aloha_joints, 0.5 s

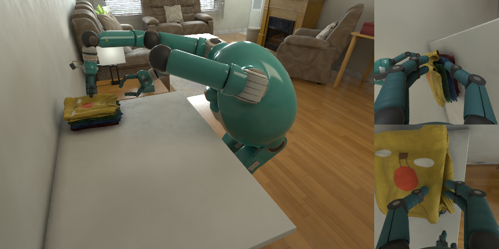R joints 124 41 -76 48 -81 83 -69, 708 -99 103, 18 18 -97, 25 -96 -13, 31, tips 0 -24 146, 12 24 147, -12 23 147. L joints 137 13 -100 94 -136 90 -71, 560 -153 83, 91 1 -41, -40 20 -89, 30, tips 0 24 146, 12 -23 147, -12 -23 146. Torso joints 366. Base. Camera 426 900 555, -14 -82 -56, -99 17 0
[2.397, 0.220, -1.754, 1.634, -2.372, 1.576, -1.243, 0.24, 0.000, 0.024, 0.146, 0.012, -0.023, 0.147, -0.012, -0.023, 0.146, 2.156, 0.724, -1.328, 0.842, -1.413, 1.452, -1.206, 0.24, 0.000, -0.024, 0.146, 0.012, 0.024, 0.147, -0.012, 0.023, 0.147, 0.366, 0.000, 0.000, 0.000]

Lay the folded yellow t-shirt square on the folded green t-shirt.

[2.397, 0.220, -1.754, 1.634, -2.372, 1.576, -1.243, 0.24, 0.000, 0.024, 0.146, 0.012, -0.023, 0.146, -0.012, -0.023, 0.146, 2.132, 0.726, -1.332, 0.866, -1.421, 1.426, -1.192, 0.24, 0.000, -0.023, 0.145, 0.012, 0.024, 0.146, -0.012, 0.023, 0.146, 0.366, 0.000, 0.000, 0.000]
